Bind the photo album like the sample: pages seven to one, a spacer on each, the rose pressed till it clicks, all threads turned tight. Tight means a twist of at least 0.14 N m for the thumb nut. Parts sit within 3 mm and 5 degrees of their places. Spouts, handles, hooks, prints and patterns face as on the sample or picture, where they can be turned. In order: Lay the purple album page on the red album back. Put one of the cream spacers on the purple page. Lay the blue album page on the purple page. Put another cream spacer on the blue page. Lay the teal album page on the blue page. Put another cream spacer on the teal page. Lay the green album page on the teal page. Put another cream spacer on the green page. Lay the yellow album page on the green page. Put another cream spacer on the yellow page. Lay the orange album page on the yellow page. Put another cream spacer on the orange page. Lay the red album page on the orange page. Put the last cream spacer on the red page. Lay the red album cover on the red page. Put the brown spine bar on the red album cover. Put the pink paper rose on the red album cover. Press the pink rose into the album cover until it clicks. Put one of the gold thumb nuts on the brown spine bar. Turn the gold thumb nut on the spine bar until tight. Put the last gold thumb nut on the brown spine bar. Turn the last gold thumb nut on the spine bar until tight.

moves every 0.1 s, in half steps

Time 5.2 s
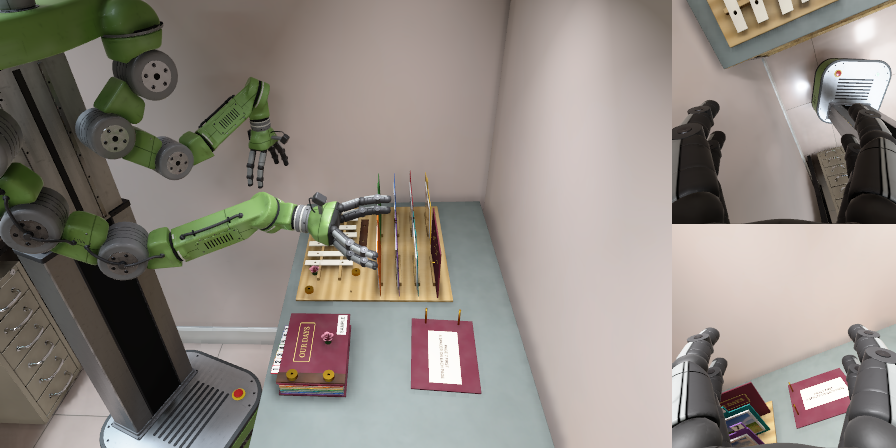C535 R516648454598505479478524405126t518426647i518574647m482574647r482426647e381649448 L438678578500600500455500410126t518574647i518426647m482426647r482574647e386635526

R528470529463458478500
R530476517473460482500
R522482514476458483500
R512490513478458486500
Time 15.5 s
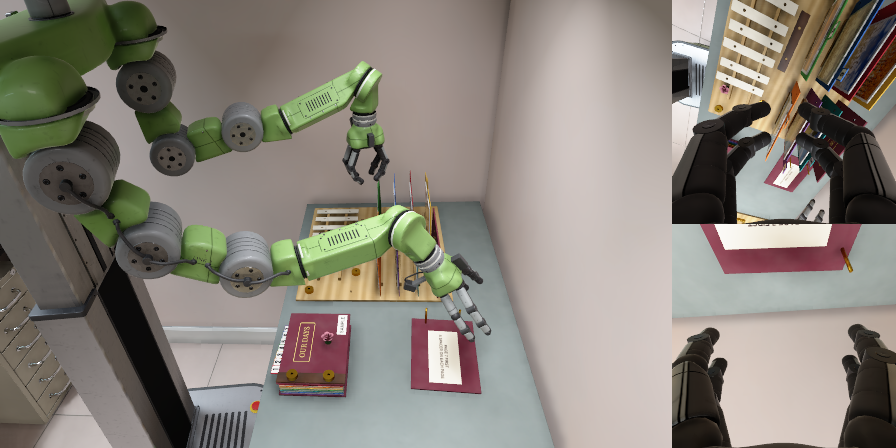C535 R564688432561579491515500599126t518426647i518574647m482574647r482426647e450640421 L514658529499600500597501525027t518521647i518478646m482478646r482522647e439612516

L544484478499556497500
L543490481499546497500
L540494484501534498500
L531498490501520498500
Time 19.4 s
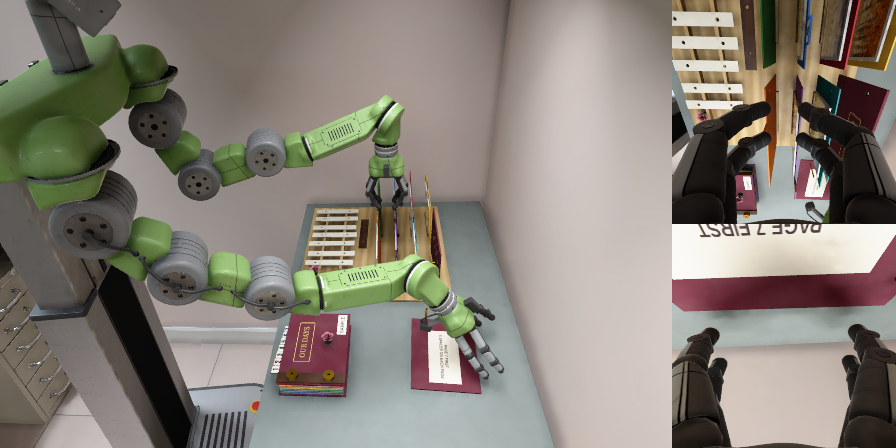C535 R575717431564576491515500599126t518426647i518574647m482574647r482426647e459656421 L526678525500600500600500491027t518521647i518478646m482478646r482522647e450630515

R505520498501498498500
R500516500
R497510501
R496504501
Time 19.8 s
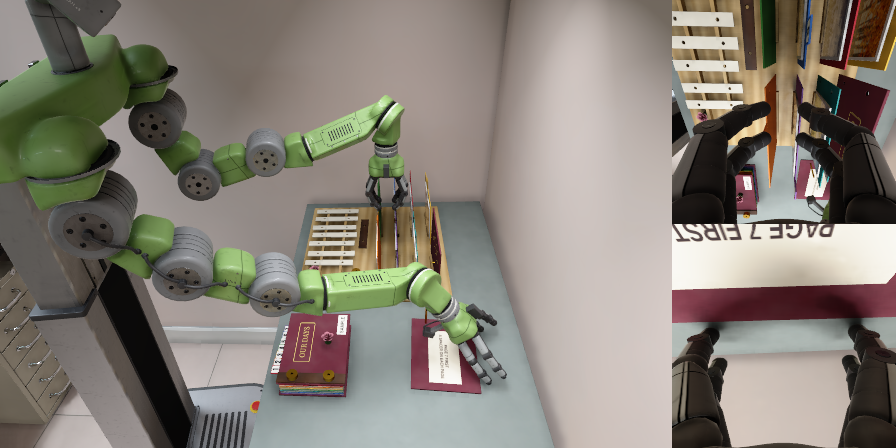C535 R576721431565576491514500599126t518426647i518574647m482574647r482426647e461654421 L526678525500600500600500491027t518521647i518478646m482478646r482522647e450630515

R492502499
R489500500
R483500500
R478500503
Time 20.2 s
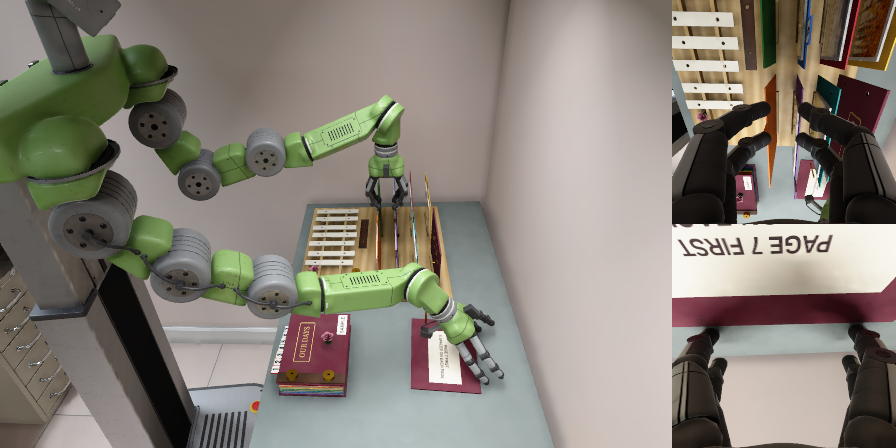C535 R574722431565576491514500599126t518426647i518574647m482574647r482426647e459656421 L526678525500600500600500491027t518521647i518478646m482478646r482522647e450630515

R471500503
R467498503
R467498503
R467500503
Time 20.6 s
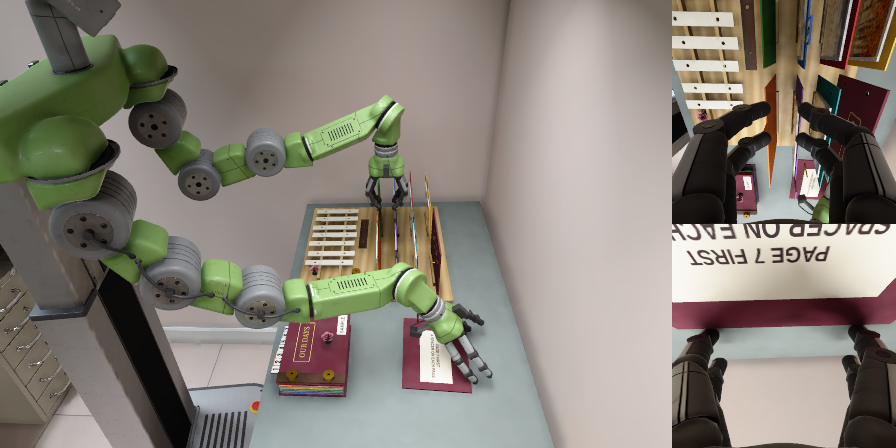C535 R568722432565576491514500599126t518426647i518574647m482574647r482426647e452662421 L526678525500600500600500491027t518521647i518478646m482478646r482522647e450630515

R467500503
R467500503
R469500504
R469500504
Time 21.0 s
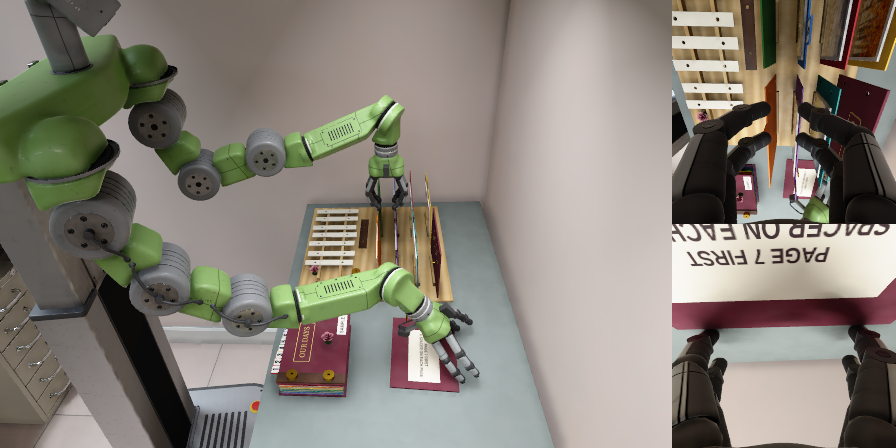C535 R561722433565576491514500599126t518426647i518574647m482574647r482426647e445666420 L526678525500600500600500491027t518521647i518478646m482478646r482522647e450629515

R467500503
R467500503t501501500
R467500503
R469500504
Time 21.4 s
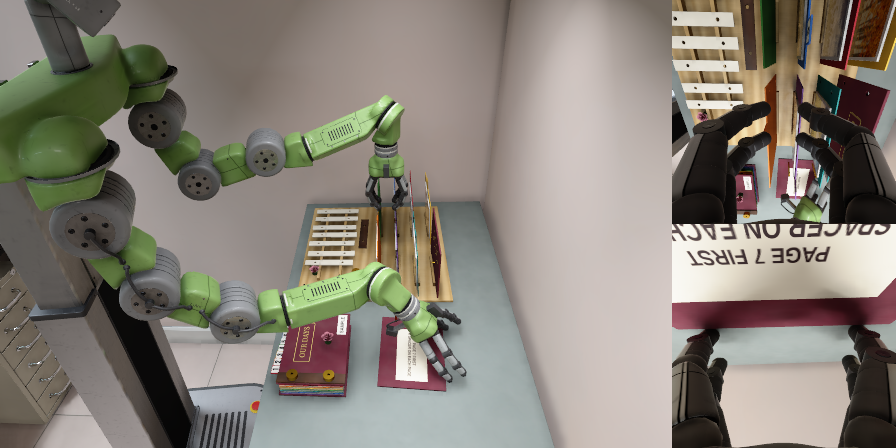C535 R554722434565575491514500599126t518426646i518574647m482574647r482426647e439670419 L526678525500600500600500491027t518521647i518478646m482478646r482522647e450629515

R473500505
R477500505
R482500502
R487498500
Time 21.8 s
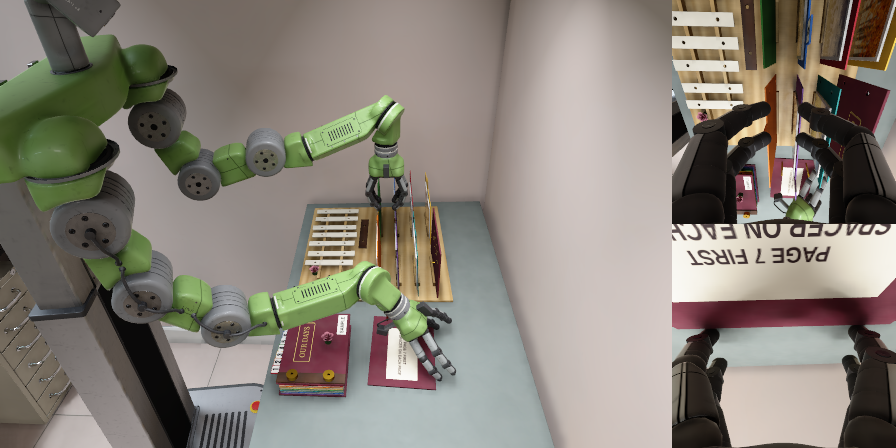C535 R549722435565576491514500599126t518426646i518574647m482574647r482426647e434672419 L526678525500600500600500491027t518521647i518478646m482478646r482522647e450630515

R494494498t501500501
R498486499
R492470499
R482456502t499500500
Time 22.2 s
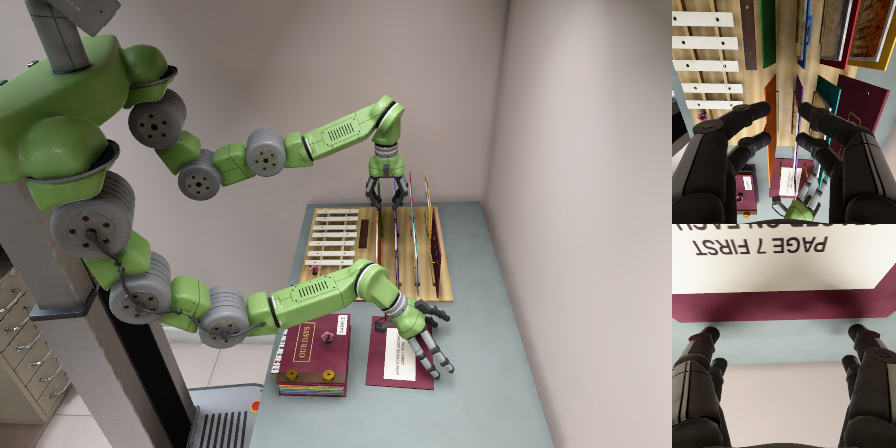C535 R548719435565576491514500599126t519426647i518574647m482574647r482426647e433672419 L526678525500600500600500491027t518521647i518478646m482478646r482522647e450630515

R473450503
R469448504
R473458503
R482472502
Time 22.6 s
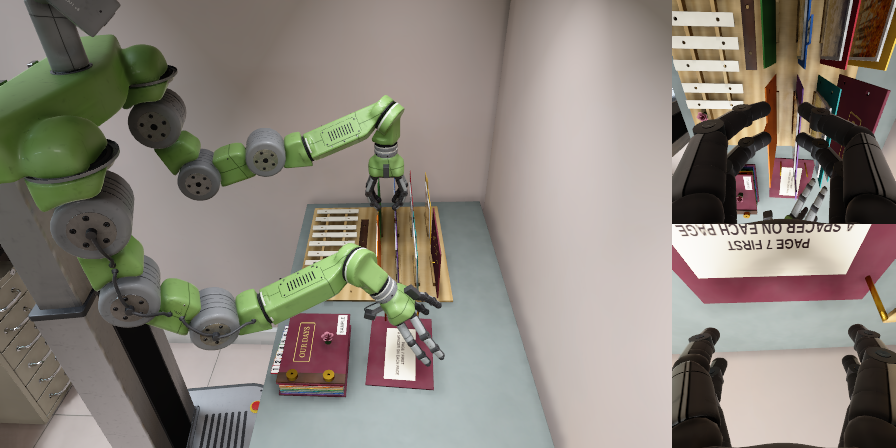C535 R542708436565575491514499599126t518426647i518574647m482574647r482426647e429672418 L526678525500600500600500491027t518521647i518478646m482478646r482522647e450629515

R489486500
hold
hold
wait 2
Rt500495497i500505498m500505498r500495498
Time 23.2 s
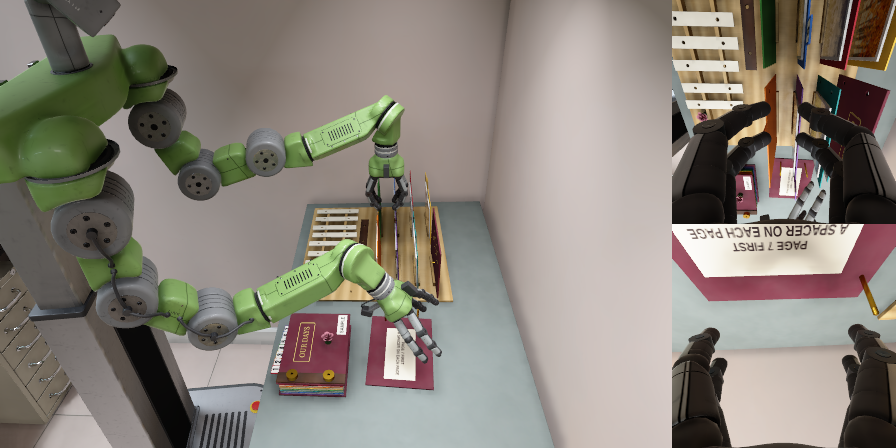C535 R541707436565576491514500599126t518426647i518574647m482574647r482426647e428672418 L526678525500600500600500491027t518521647i518478646m482478646r482522647e450630515

Rt500486492i500514493m500514493r500486493
Rt500478485i500523486m500523486r500477486
Rt500477483i500524484m500524484r500476484
Rt500484486m500517487r500483487
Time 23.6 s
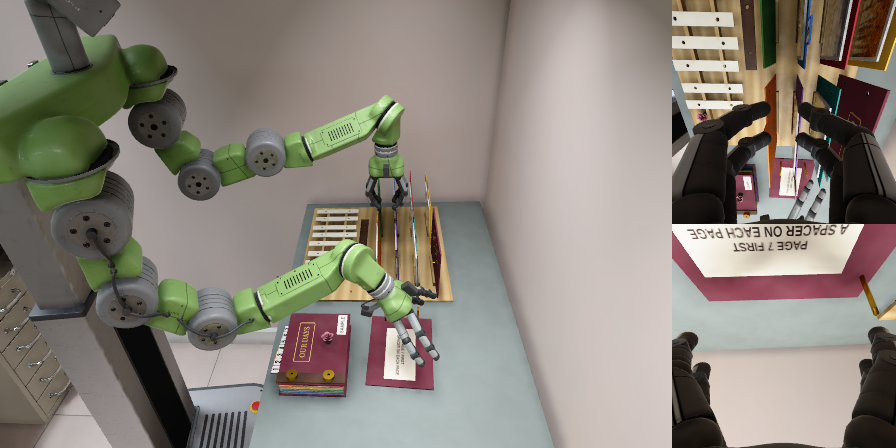C535 R541707436565576491514500599126t518406634i518593636m482593636r482407636e428672418 L526678525500600500600500491027t518521647i518478646m482478646r482522647e450630515

Rt500493493
hold
hold
R497498503501506503500t500503502i500497501m500497502r500503502
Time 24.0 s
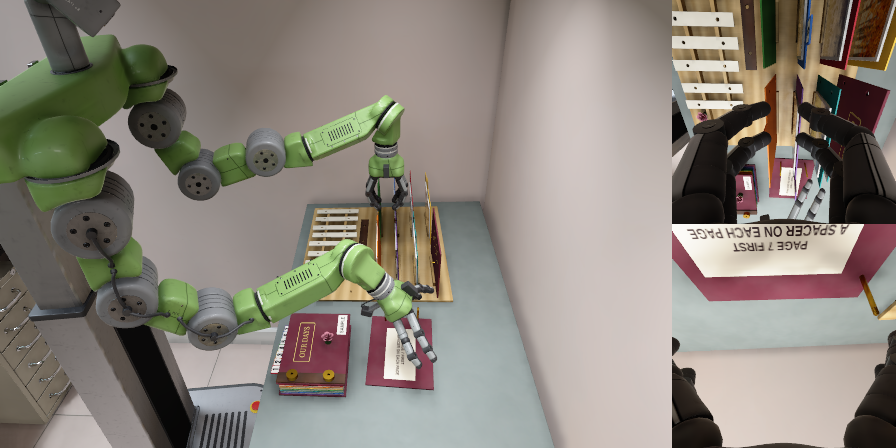C535 R541707436565576491514500599126t518399627i518602629m482600630r482400630e428672418 L526678525500600500600500491027t518521647i518478646m482478646r482522647e450630515

R495496507502514505500t500509507i500491505m500491505r500509505
R494494511505522508500t500512510i500488508m500488508r500512508
R492494516507532511500t500501500i500499501m500498501r500502501
R488494521509542516500t500504502i500492504m500492504r500508504
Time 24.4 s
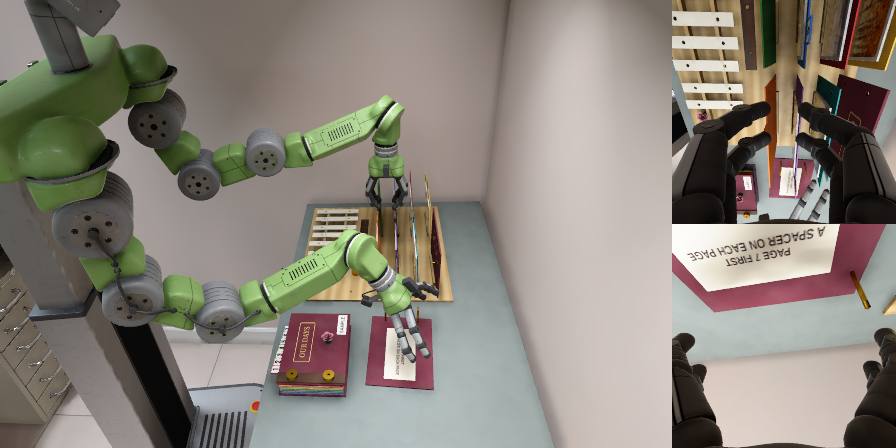C535 R540706438558580484530497595126t518408635i518593635m482591636r482409636e432669421 L526678525500600500600500491027t518521647i518478646m482478646r482522647e450630515

R487490525512548521500t500503503i500498501m500497502r500503502
R487488525513550522500t500503503i500497501
R487490525513552522500t500502502i500498501r500501501
R487492523514552520500t500502501i500494503m500496502r500504502 L496498499
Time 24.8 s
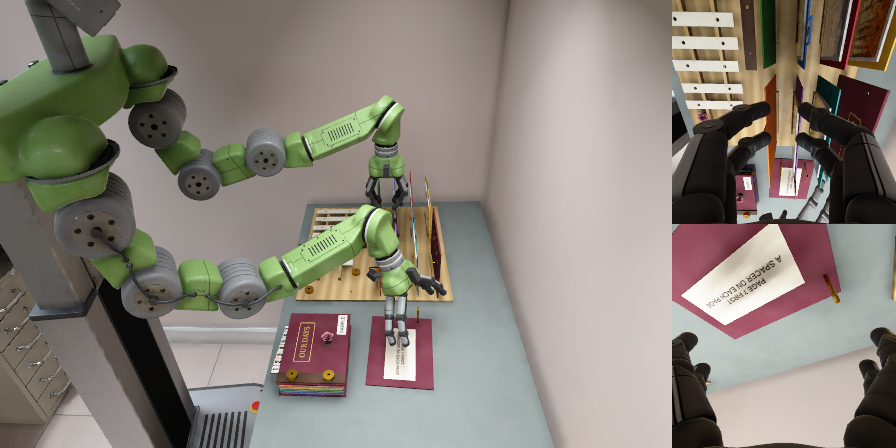C535 R537705443537589473564497577126t518410636i518590636m482588637r482412637e444660429 L526678525500600500600500491027t518521647i518478646m482478646r482522647e450630515

R487490523517552519500t500507504i500487507m500488506r500512506
R486490522520552516500t500500501i500500501m500498501r500501501
R486490522521552512500t500504502i500496502m500494503r500506503
R486492522523552508500t500498499i500506497m500507497r500494497
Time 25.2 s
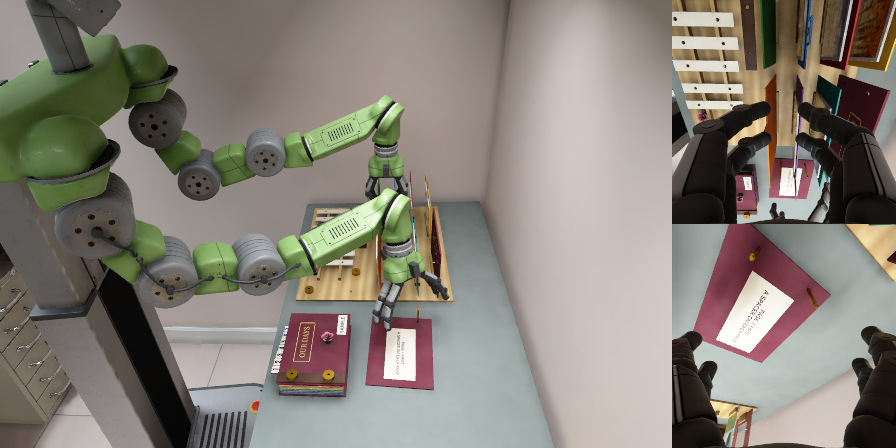C535 R534704449515596476589497546126t518413638i518584640m482583641r482417640e453650433 L526678525500600500600500491027t518521647i518478646m482478646r482522647e450630515

R486492521525552507500
R484492520525552507500m500506497e519482494
R485492518523550506500
R488494517519544505500
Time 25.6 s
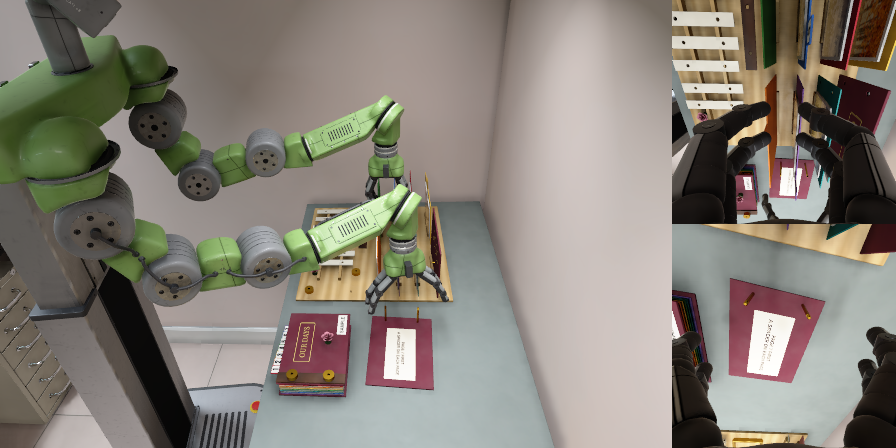C535 R531702454504599490600497508126t518412638i518588638m482588638r482413638e456645432 L526678525500600500600500491027t518521647i518478646m482478646r482522647e450630515

R489494513518536504500
R490494509514526503500
R492496505508516503500
R495498502504508501500
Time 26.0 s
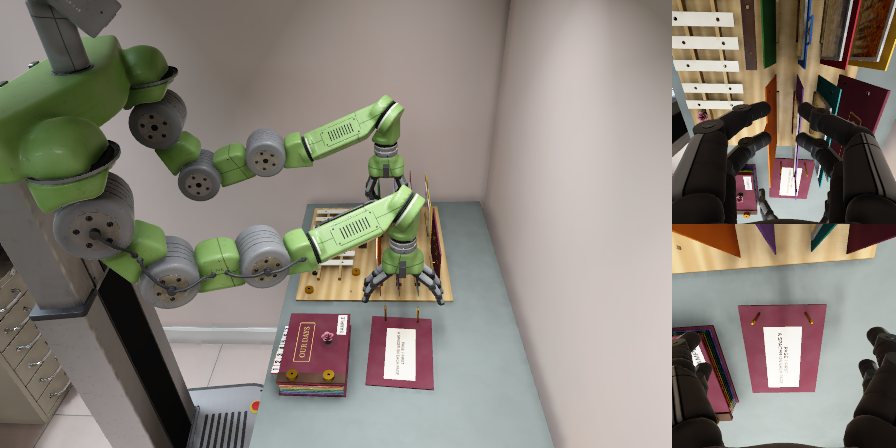C535 R529702457500600499599500486126t518412637i518588638m482588638r482413638e456644430 L526678525500600500600500491027t518521647i518478646m482478646r482522647e450630515

hold
hold
L505500498500498500500t500496500i500503500m500503500r500497500
L511504498t500494500i500505500m500505500r500495500
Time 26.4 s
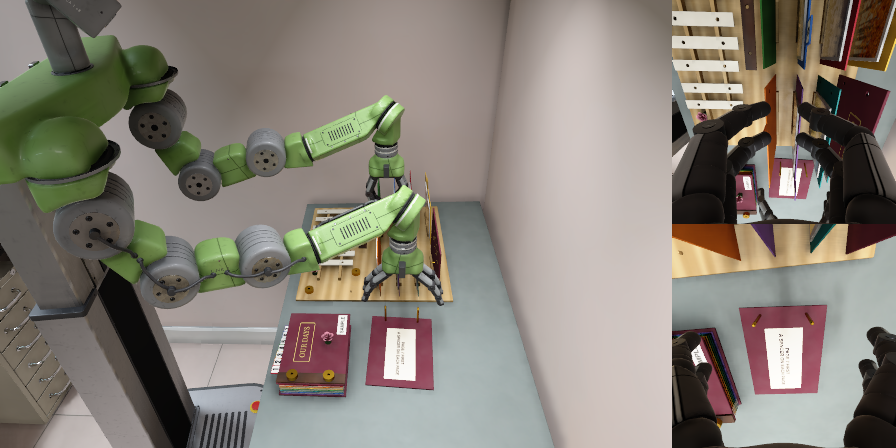C535 R529701457500600500599500485126t518412637i518588638m482588638r482413638e456644430 L526678525500600500600500491026t518521647i518479646m482479646r482521647e451630515

L518514496r500495500
L521522495i500505500m500505500r500495500
L518530498t500495498i500505498m500505498r500494498
L511536498t500499500i500502500m500502500r500498500
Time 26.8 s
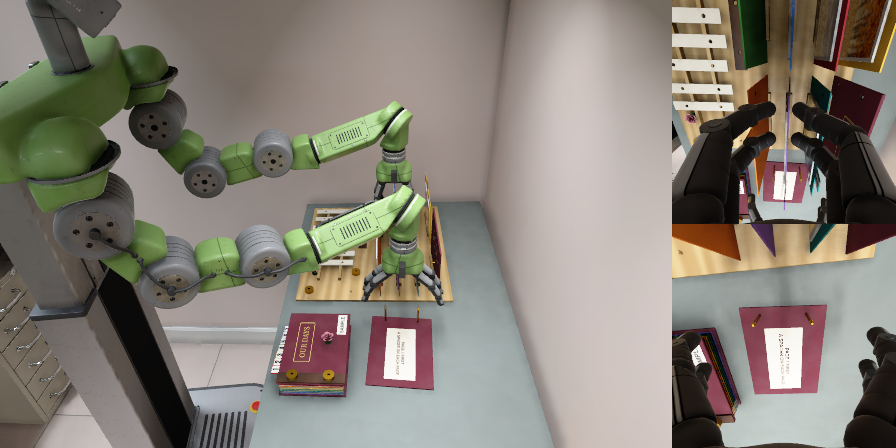C535 R529702457500600500599500485126t518412637i518588638m482588638r482413638e456644430 L531683524500600500600500492014t518515647i518484646m482484646r482515647e455631515

L505536498
L501534498499498497500
L498526499t500501500
L496516499500500500500
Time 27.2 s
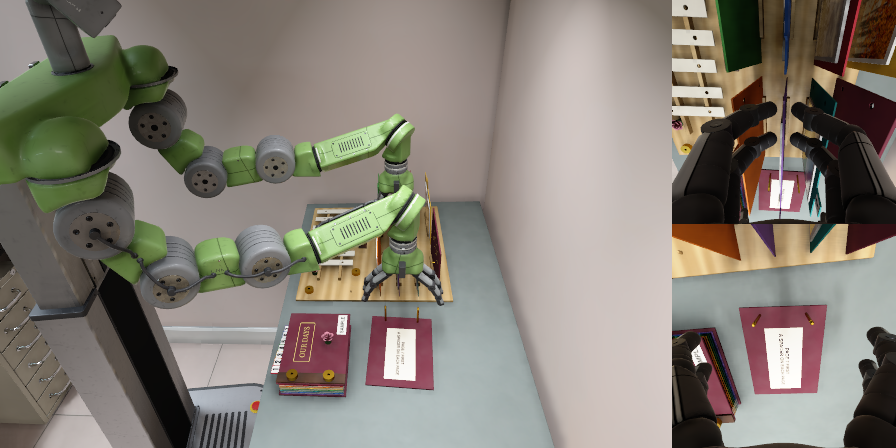C535 R529701457500600500599500485126t518412637i518588638m482588638r482413638e456644430 L532691524500600500600500492013t518515647i518485646m482485646r482515647e455635515

hold
hold
hold
hold
R497494497501496496500 Lt500497500i500502500m500502500r500497500
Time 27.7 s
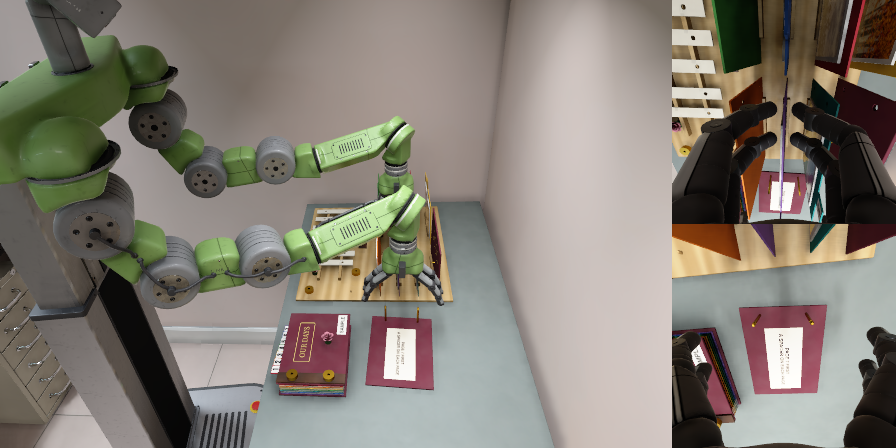C535 R529701457500600500599500485126t518412637i518588638m482588638r482413638e456644430 L532692524500600500600500492014t518515647i518485646m482485646r482515647e455635515

R498488495505494491500 Lt500495500i500505500m500505500r500495500
R497482490510490484500 Lt500495500r500495500
R497474486513486477500 Lt500495500i500505500m500505500r500494500
R496468482515480471500 Lt500495500i500505500m500505500r500494500
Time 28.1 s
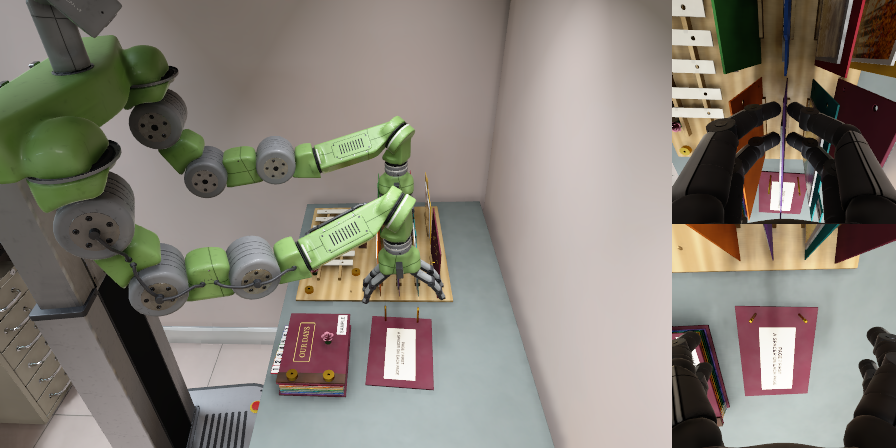C535 R529698456511599506599489492126t518412637i518588638m482588638r482413638e450649427 L532692524500600500600500492004t518510647i518489647m482489647r482510647e455635515

R494462481518478468500 Lt500495500i500505500m500505500r500494500
R494460481518476466500 L498492499t500496500i500505500m500505500
R497462480518476466500 L498484499t500497499i500505498m500505498r500495498
R499462480518476466500 L498468499t500492495i500512493m500512493r500487493
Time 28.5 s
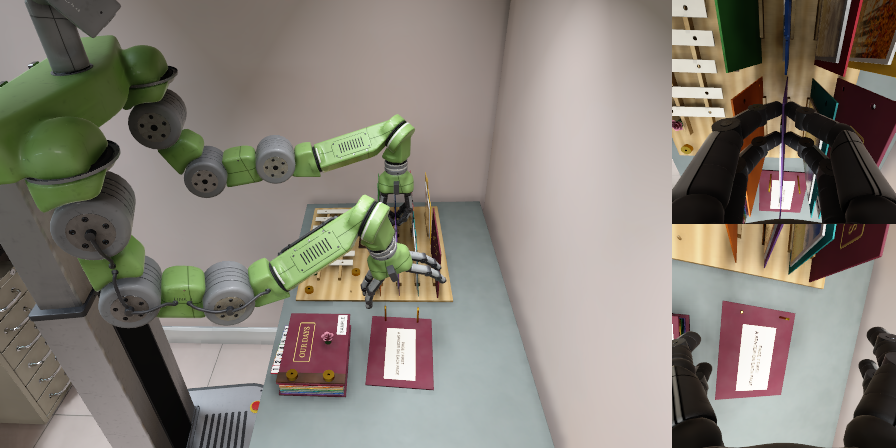C535 R529689452533591523593464507126t518412637i518588638m482588638r482413638e438658419 L532690524500600500600500492000t518507647i518492647m482492648r482507648e456635515

R498460482521476465500 L498450499t500487492i500519489m500519489r500480488
R497462480519476464500 L497432497m500519490
R497464480519476464500 L496416499m500519490
R499468480519476464500 L496404499r500482490
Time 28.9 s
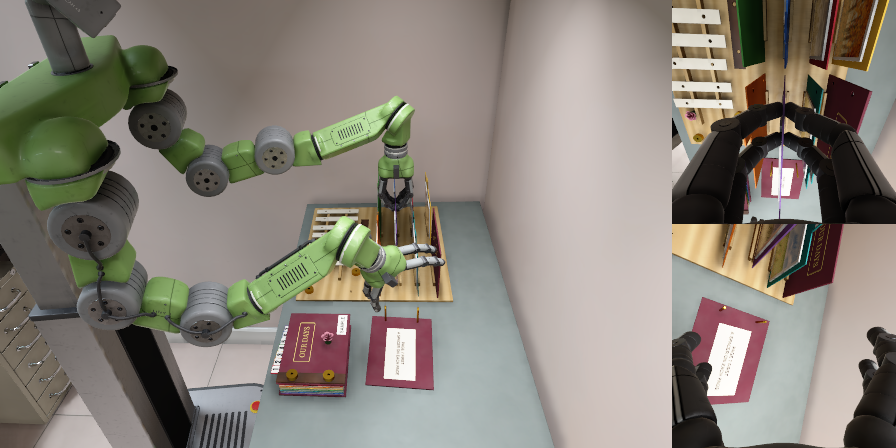C535 R529680448550575543578439516126t518412637i518588638m482588638r482413638e428665412 L532676524500600500600500492000t518506646i518493646m482493646r482505646e456627515

R499474480520476467500e481514487 L496400499t500488494e513446500
R498478482520476467500e490508488 L498406495500498500500e515452499
R498480482519476464500 L496414488500494500500e512450496
R499484480520476463500 L492434474499488502500
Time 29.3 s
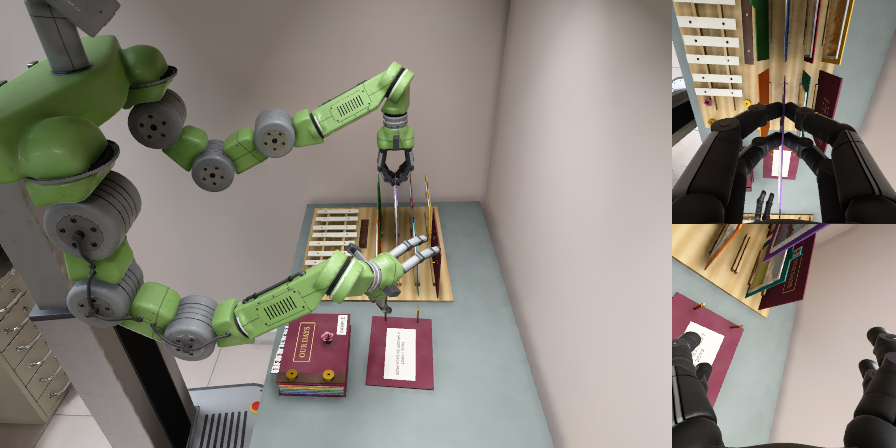C535 R530675445557553563556419518126t518412637i518588638m482588638r482413638e422669408 L532656523501600500600499494000t518506646i518493646m482493646r482505646e458616515

R500482481520476463500 L489452460499480502500
R500482481519476464500 L485472446499472502500
R500486481519476464500 L484488437499468502500
R500484481519476464500 L484496433499466502500
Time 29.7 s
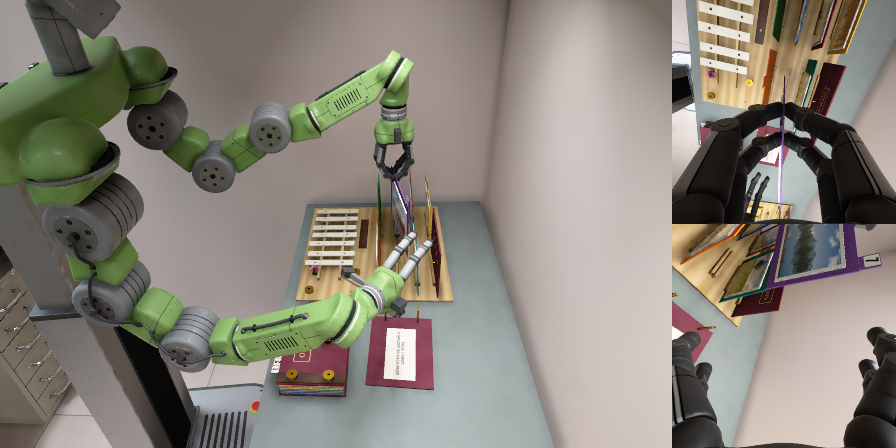C535 R530670441555527579529405513126t518412637i518588638m482588638r482413638e422672405 L529649512500600500599500514000t518506646i518493646m482493646r482505646e457612509

R500484483518476466500 L483498430499464502500
R501486485517480470500 L483500430497464501500
R500486489515484476500 L483500430497464501500
R498488493511488483500 L483498430499466502500
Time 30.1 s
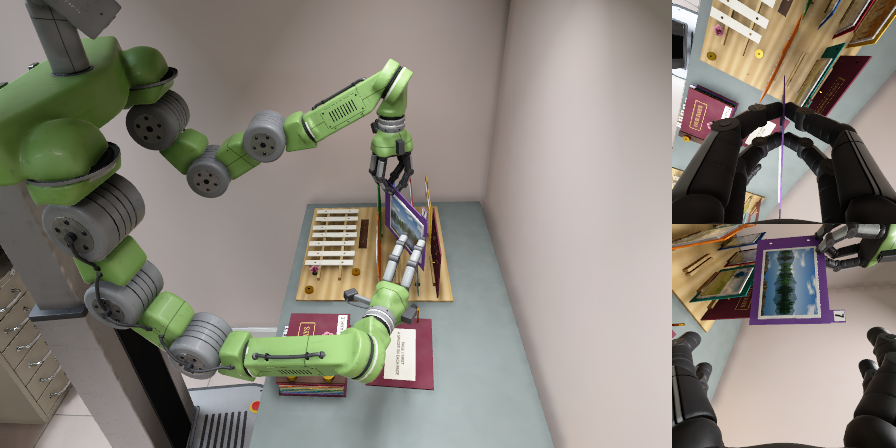C535 R530667438546505589506400503126t518412637i518588638m482588638r482413638e427673402 L526649496499600499592501540000t518506646i518493646m482493646r482505646e454614503

R498492495507492488500 L483498430499466502500
L485498431497464501500
L482498432497464501500
L482498432497464501500
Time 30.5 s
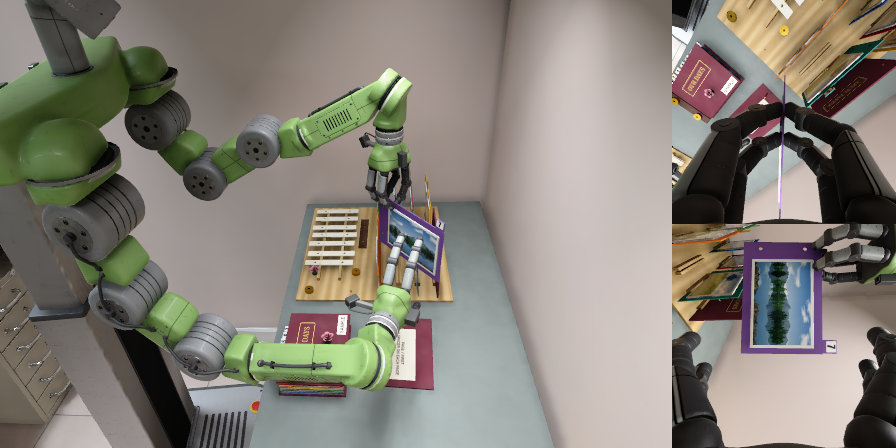C535 R530666437543500590500400500126t518412637i518588638m482588638r482413638e429673401 L523649480498600498577502563000t518506646i518493646m482493646r482505646e453614496

R497498501 L482498432497464501500
L480498431498466499500
L480498431500466500500
L481498434499468502500
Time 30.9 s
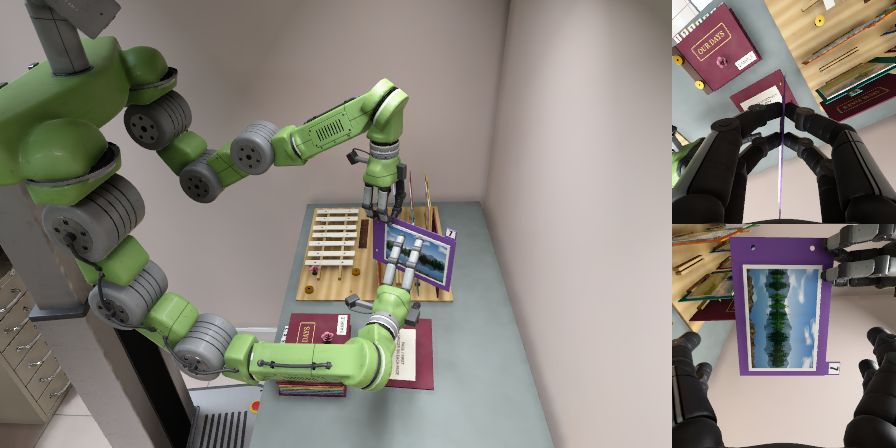C535 R530666437543500590500400500126t518412637i518588638m482588638r482413638e429672401 L519649465499600498558503582000t518506646i518493646m482493646r482505646e451614489

L481498436497472501500
L479500441498478499500
L477498447498486499500
L478498454498492499500
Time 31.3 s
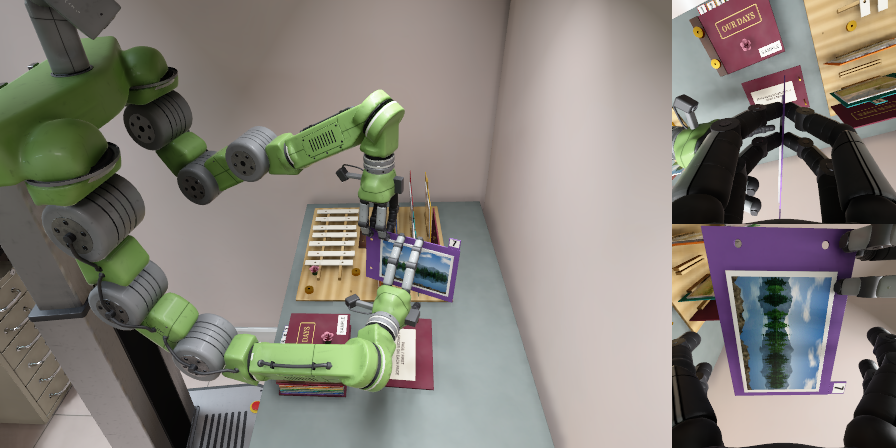C535 R530666437543500590500400500126t518412637i518588638m482588638r482413638e429672401 L515649451499600497543503590000t518506646i518493646m482493646r482505646e450615482

L481498464
L485498476
L490498486
hold
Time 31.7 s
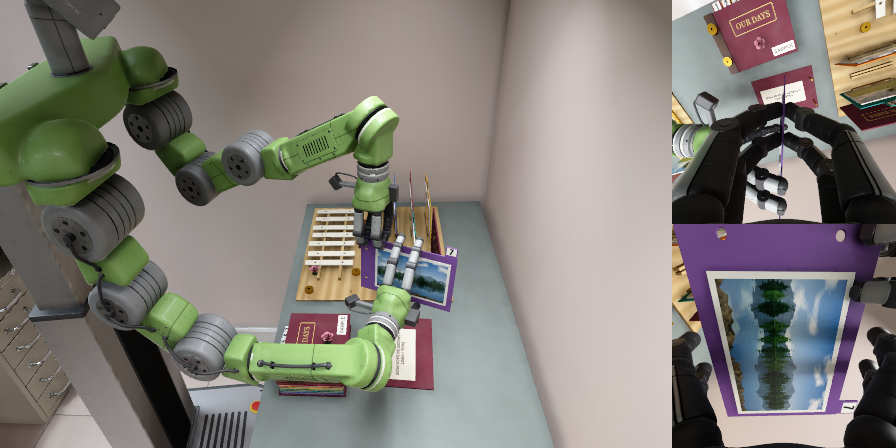C535 R530666437543500590500400500126t518412637i518588638m482588638r482413638e429672401 L513649444499600497542503591000t518506646i518493646m482493646r482505646e449615479

L496498501
hold
hold
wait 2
R499500504 L498498506
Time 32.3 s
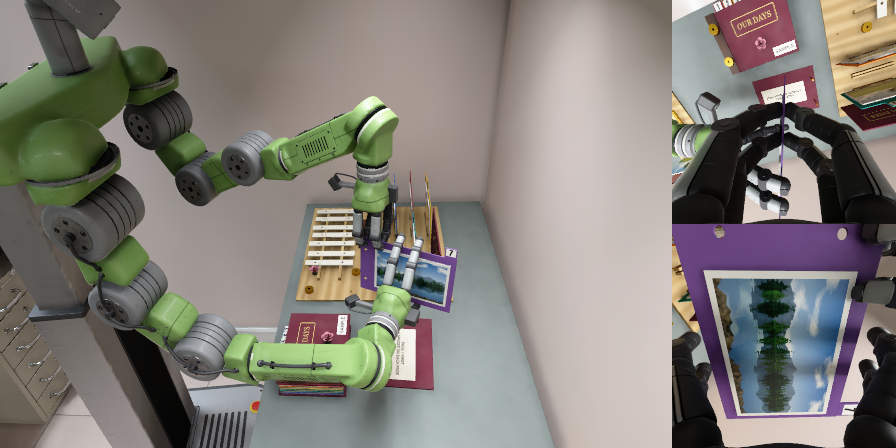C535 R530666437543500590500400500126t518412637i518588638m482588638r482413638e429672401 L512649444499600497542504591000t518506646i518493646m482493646r482505646e449615479

R498500506
hold
hold
hold
R494498500499500504500t500505504i500495504m500493505r500505504
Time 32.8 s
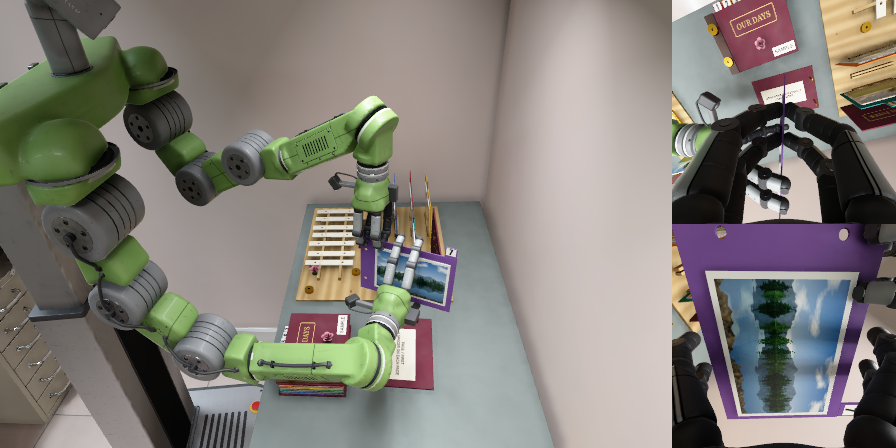C535 R530666438543500590500400500126t518412637i518588638m482588638r482413638e429673401 L512649445499600496542504591000t518506646i518493646m482493646r482505646e449615480

R492500497497502508500t500511507i500489507m500488507r500511507
R494500500498502506500t500512508i500488508m500487508r500512508
Rt500511506i500487506m500487506r500513506
Rt500508503i500488503m500493502r500509502 L497498503
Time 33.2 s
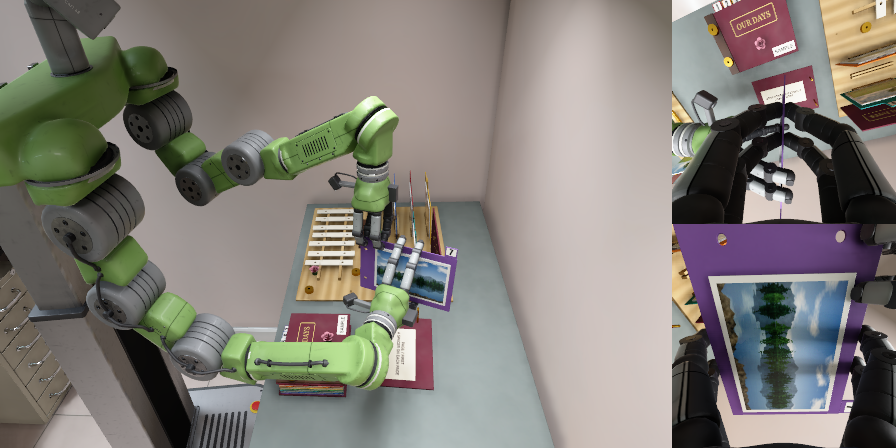C535 R529666437543503590504400501126t518422645i518579644m482578644r482422645e428673401 L512649445499600497542504591000t518506646i518493646m482493646r482506646e449615480

R499498502t500499498i500495502m500495502r500506502
Rt500504501i500487505m500487505r500514505
Rt500510503i500479507m500478507r500523507
Rt500512504i500477507m500477507r500525508
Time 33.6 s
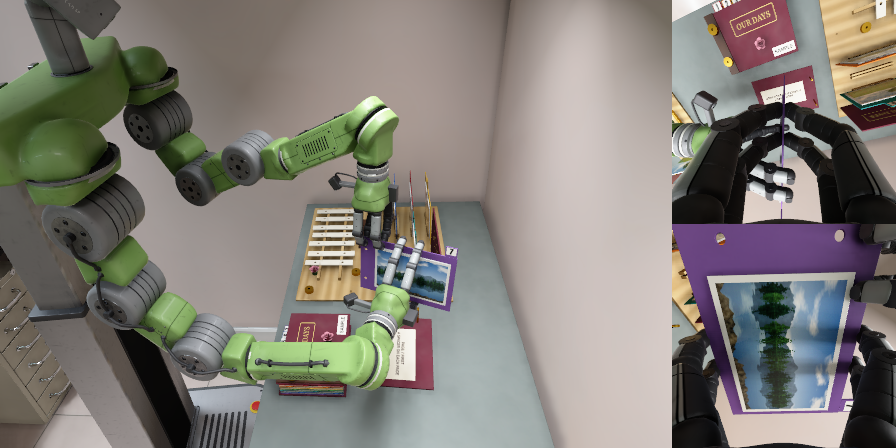C535 R530666437543502590504400501126t518423644i518576645m482576645r482423644e428673401 L512649445499600497542504591000t518506646i518493646m482493646r482506646e449615480

hold
Lt500491496i500513494m500514493r500485493
Lt500497499i500505498m500505498r500495498
Lt500501500i500499500m500499500r500501500
Lt500501500i500499500m500499500r500501500
Lt500502500i500498500m500498500r500501500
Lt500502500i500498500m500498500r500502500
Lt500506500i500495500m500494500r500507500
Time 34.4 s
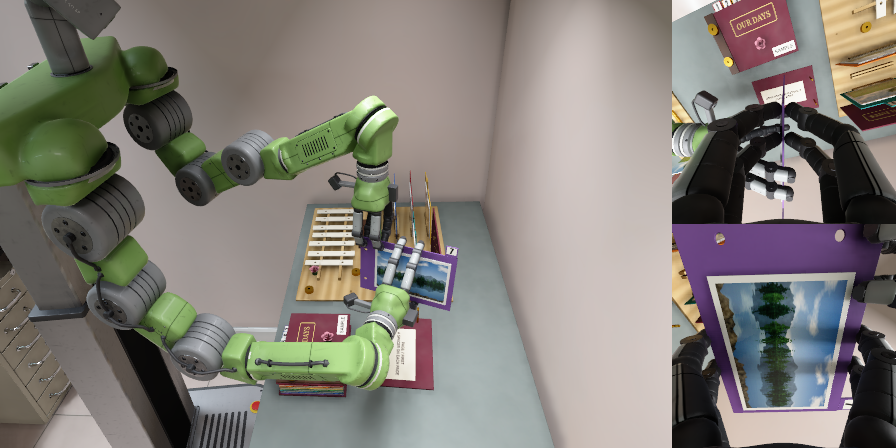C535 R530666437543503590504400501126t518424644i518576645m482576645r482423645e428673401 L512649445499600496542504591002t518509646i518490646m482490646r482509647e449615480

Lt500511500i500489500m500489500r500513499
Lt500511500m500489500
Lt500508500i500492500
Lr500504500
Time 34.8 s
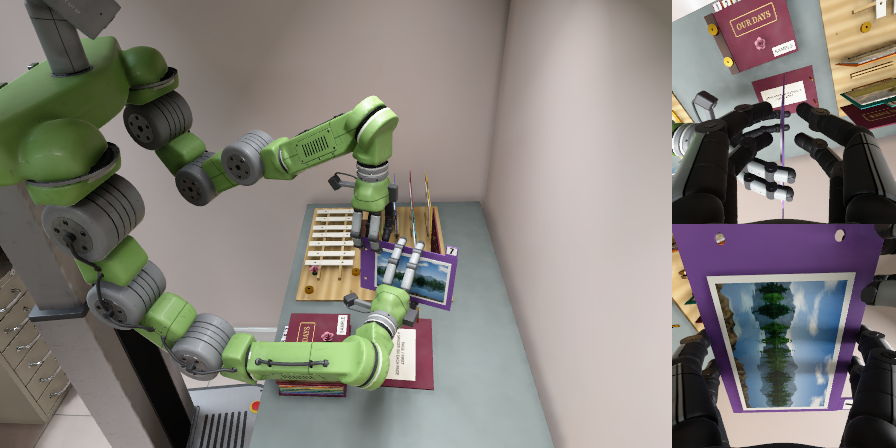C535 R530666437543503590504400501126t518423644i518576645m482576645r482423645e428673401 L512649445499600496542504591024t518520646i518480646m482480646r482521646e449615480

Lt500502500
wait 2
Rt500512504i500480506m500479506
R497506501
R497514501
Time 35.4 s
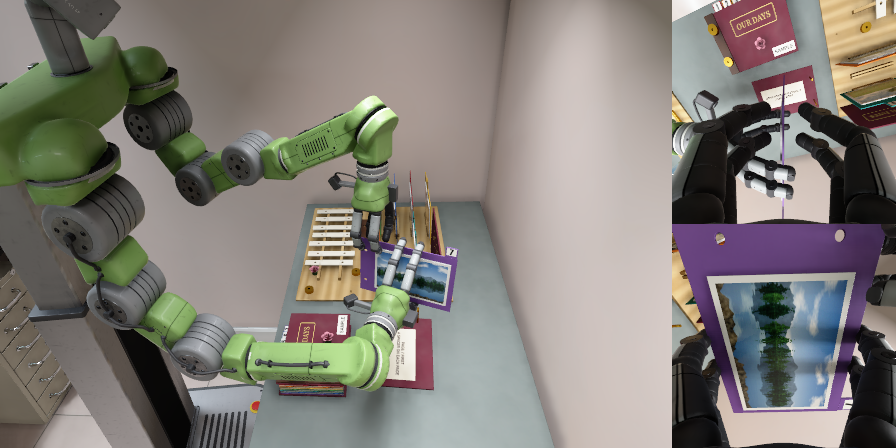C535 R530668437543503590504400501126t518424644i518576645m482576645r482423645e428673401 L512649445499600496542504591026t518522646i518479646m482479646r482521646e449615480

R497524503499502504500
R494530504495506509500
R492532505491510514500 L499498510
R487528506489514519500 L501498520
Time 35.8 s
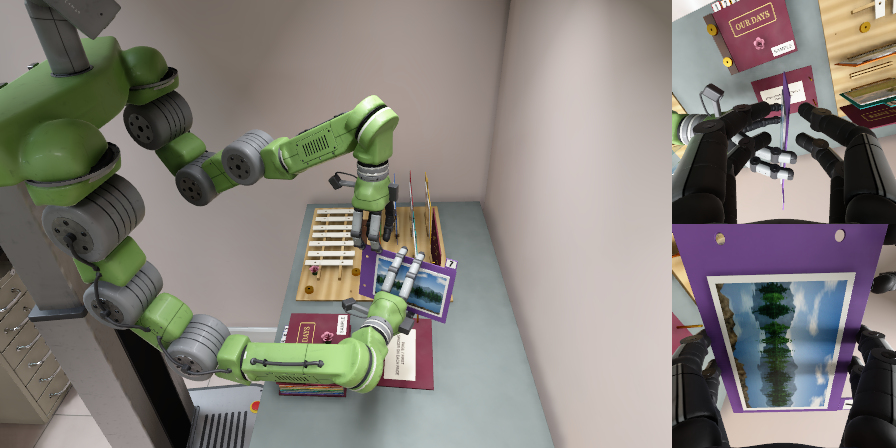C535 R529674438548510587512401505126t518424644i518576645m482576645r482423645e425674402 L513649446499600496542504591026t518522646i518479646m482479646r482521646e449615480

R487522508486518527500 L507498534
R486516510483520530500 L512498549
R484512509480520531500 L514500560
R484512509480522531500 L516502567
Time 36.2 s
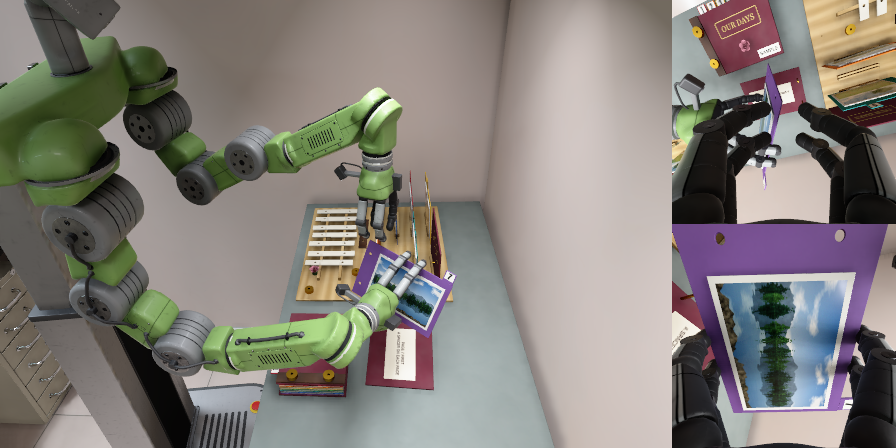C535 R526679439555533577536408514126t518424644i518576645m482576645r482423645e418674405 L516649457499600496542504591026t518522646i518479646m482479646r482521646e449615485

R486512510482522532500 L509510569500498500500
R487510508482522532500e495496509 L498522570500496500500e500506519
R487510508482522532500 L488534570502494501500e477526534
R486512510482522532500 L478546568503492499500
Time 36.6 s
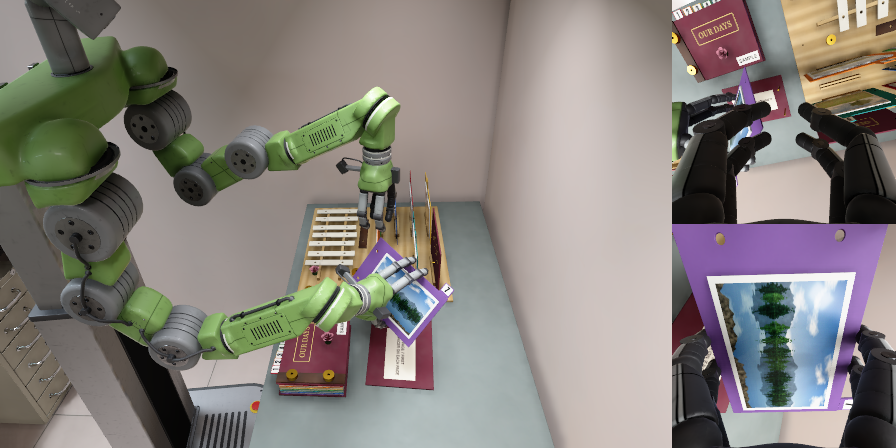C535 R524683440556556561560422517126t518424644i518576645m482576645r482423645e415673407 L516655472499600497539504592026t518522646i518479646m482479646r482521646e447618492

R486512510480522533500 L467556569501490498500
R487514508480522533500t500513504m500480506 L460564569502488501500
R487518508482522532500 L457564565502488501500
R486522510482522532500 L457562565502490501500
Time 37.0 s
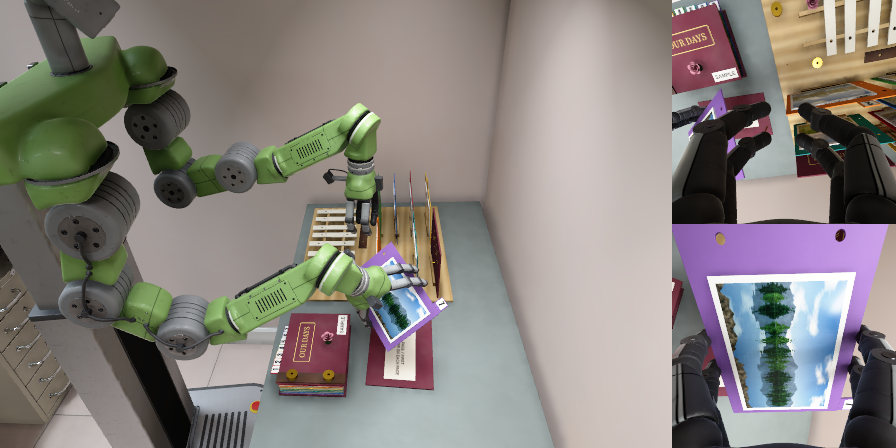C535 R521687441548577543580441515126t518424644i518576645m482576645r482423645e418669410 L507669486500600497531503595026t518522646i518479646m482479646r482521646e437631500

R486524510482522534500 L455562565502490501500
R486528510482522534500 L454564564502488501500
R486530510482522532500 L455564565502488501500
R486530510482522532500 L459564566502490501500
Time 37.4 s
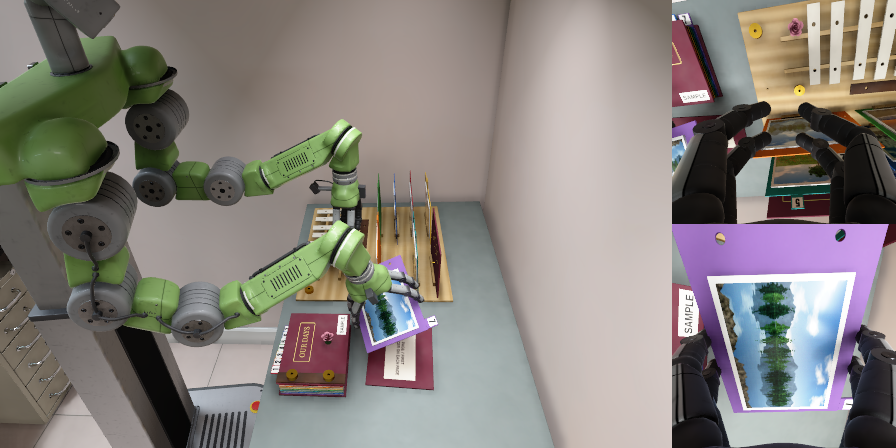C535 R518694443533591524593465507126t518424644i518576645m482576645r482423645e425664413 L498683501500600498523502597026t518522646i518479646m482479646r482521646e426643505

R487530508482522532500 L463566567502490501500
R487530508482522532500e544480524 L468568565502488501500e481524510
R487532508482522532500 L473570556504488501500
R488536509483520530500 L474572544503490499500
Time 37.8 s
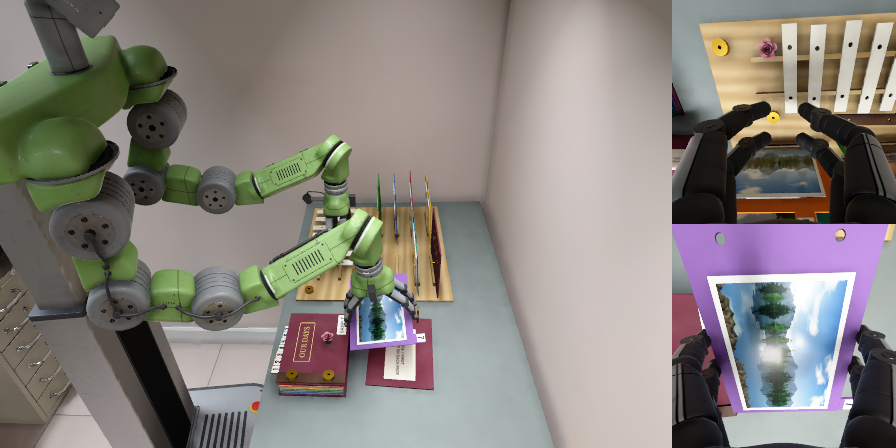C535 R514702444512599507599489494126t518424644i518576645m482576645r482423645e434659418 L492699514500600499514501599026t518522646i518479646m482479646r482521646e417651509

R489536507486516522500 L475568529503492499500
R492532504490512516500 L478560515503492499500
R493528502494506511500 L483544505503494499500
R496520501498504506500e508496503 L487528500500496500500e492526499
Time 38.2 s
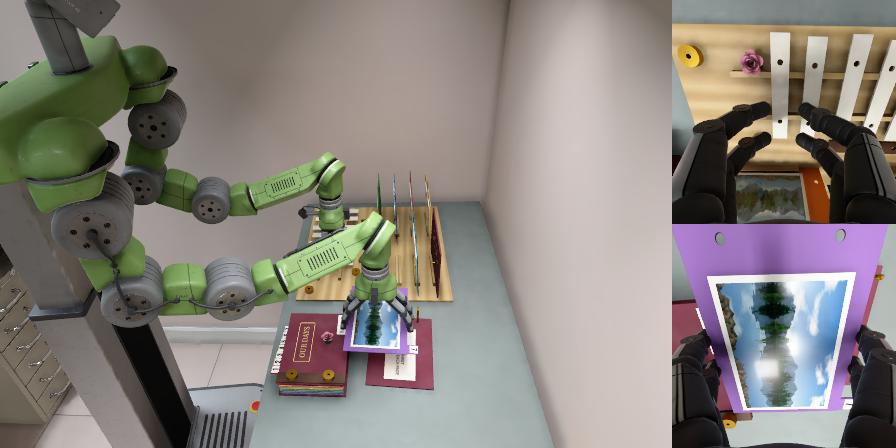C535 R513709445500600500599500486126t518424644i518576645m482576645r482423645e439656422 L488711518500600500509500600026t518522646i518479646m482479646r482521646e412659509

R496512499 L492514497
hold
hold
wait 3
R499498497t500514505i500481506m500481506
